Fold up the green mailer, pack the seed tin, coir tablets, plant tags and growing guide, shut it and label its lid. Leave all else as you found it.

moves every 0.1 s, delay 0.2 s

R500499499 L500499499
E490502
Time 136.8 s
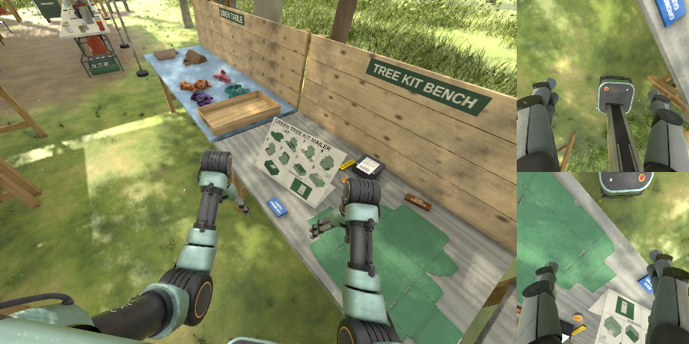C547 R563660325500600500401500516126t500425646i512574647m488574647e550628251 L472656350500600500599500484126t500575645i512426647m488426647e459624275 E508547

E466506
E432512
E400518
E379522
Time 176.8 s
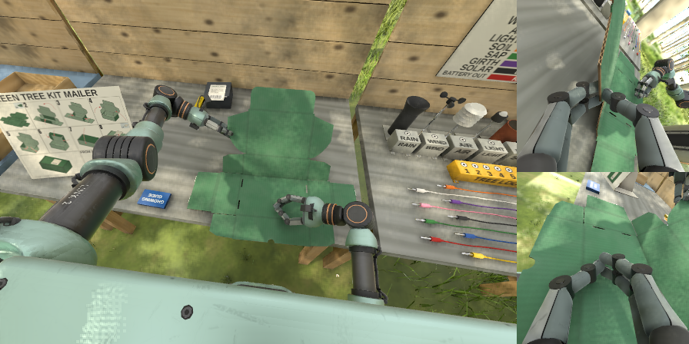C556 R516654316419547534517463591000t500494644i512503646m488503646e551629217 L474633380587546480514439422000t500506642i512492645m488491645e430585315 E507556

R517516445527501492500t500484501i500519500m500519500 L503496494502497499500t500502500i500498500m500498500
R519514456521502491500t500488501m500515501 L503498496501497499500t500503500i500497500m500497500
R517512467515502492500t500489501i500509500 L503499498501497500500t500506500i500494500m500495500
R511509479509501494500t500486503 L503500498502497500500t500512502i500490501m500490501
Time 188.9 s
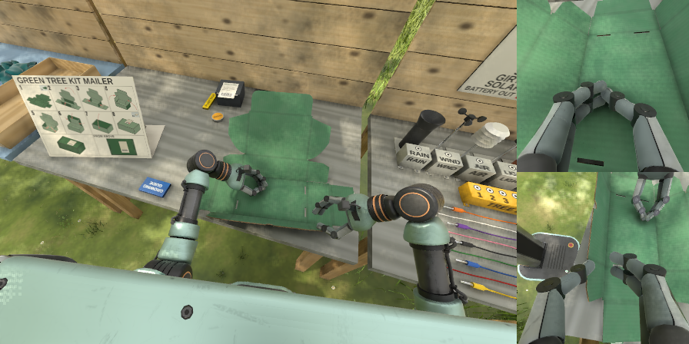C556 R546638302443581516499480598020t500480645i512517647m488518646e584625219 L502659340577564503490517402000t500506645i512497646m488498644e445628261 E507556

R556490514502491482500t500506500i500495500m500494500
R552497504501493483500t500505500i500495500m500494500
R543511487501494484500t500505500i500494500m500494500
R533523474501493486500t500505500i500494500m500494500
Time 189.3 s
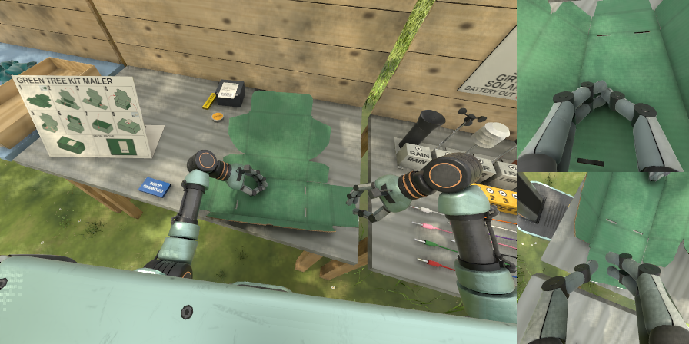C556 R571634308463592512478479595009t500486646i512511647m488512647e603615230 L503659340577564503490517402000t500506645i512497646m488498644e446628261 E507556

R519528469503488490500t500505500i500495500m500494500
R506527472505482495500t500505500
R490523481509477501500t500506497i500494497m500494497
R480520488512474506500t500512494i500490495m500490495 Lm500501501
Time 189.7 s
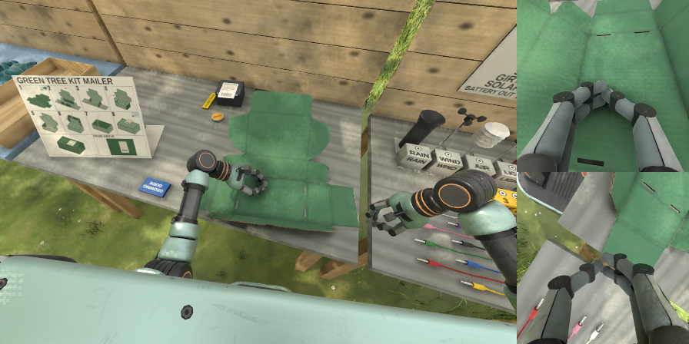C556 R583643298478597511462481590000t500492646i512505647m488505647e617601219 L502659341577564503490517402000t500506645i512497646m488498644e446628261 E507556

R475517491515473508500t500517491i500486493m500486493
R474515491517473509500
R474512490519473508500t500509496i500493497m500493497
R475510490521475507500t500501500i500499500m500499500
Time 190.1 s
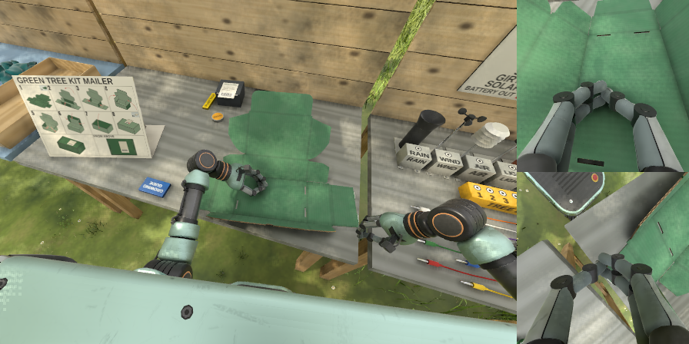C556 R575651293466592519434463566000t500497644i512502645m488502646e621593209 L502659341577564503489517402000t500506645i512497646m488498644e446628261 E507556

R476508491522478505500t500499500i500501500m500501500
R476507492521481504500t500499500i500501500m500501500
R474506498516486503500
R474504506508492502500t500501499i500499499m500499499
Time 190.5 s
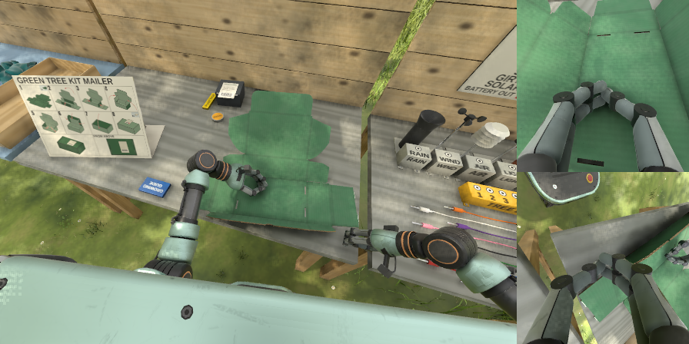C556 R564655289450581530422443526000t500495645i512503646m488503646e622587201 L502659341577564503489517402000t500506645i512497646m488498644e446628261 E507556

R479499518499493503500
R488492527491492503500
R494485536489491503500i500499500
R496481539490492503500m500499500
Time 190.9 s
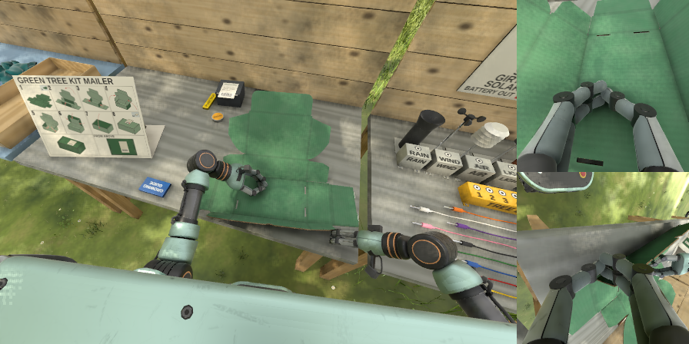C556 R556656293443577530422438511000t500495644i512503646m488503646e608603197 L503659341577564503490517402000t500506645i512497646m488497645e446628262 E507556

R491481535494495502500
R482484529t500502500i500498500
R471489520499500501500
R464493512
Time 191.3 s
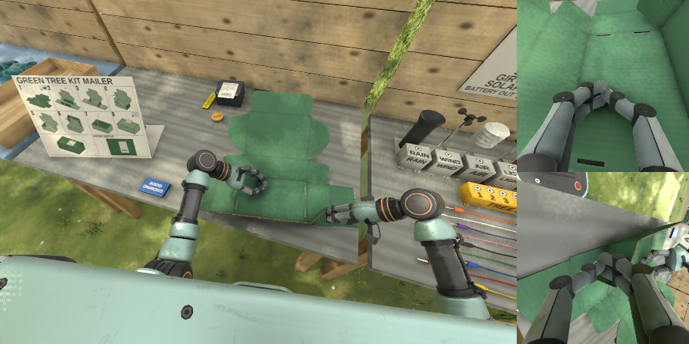C556 R553649306438577516424436510000t500494644i512503646m488503646e594620218 L502659340577564503490517402000t500506645i512497646m488498644e446628261 E507556

R462499503500500502500i500499499
R464504497501500503500t500501499
R469507493500500504500
R475507492500500503500
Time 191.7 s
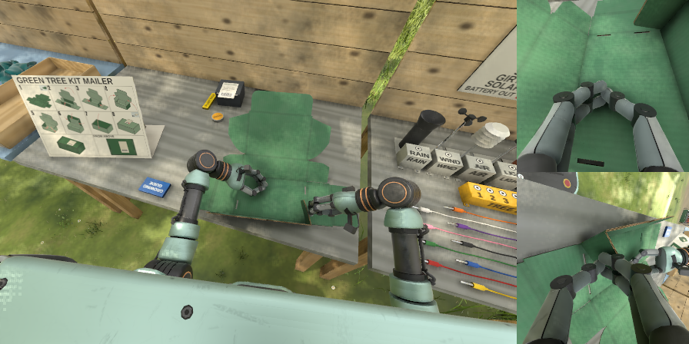C556 R539647310436575516426434510000t500494645i512502646m488503646e575628226 L503659340577564503490517402000t500506645i512497646m488498644e446628261 E507556

R483506493500500502500t500502499
R488505494
R493503497500500501500
R496502499m500498499
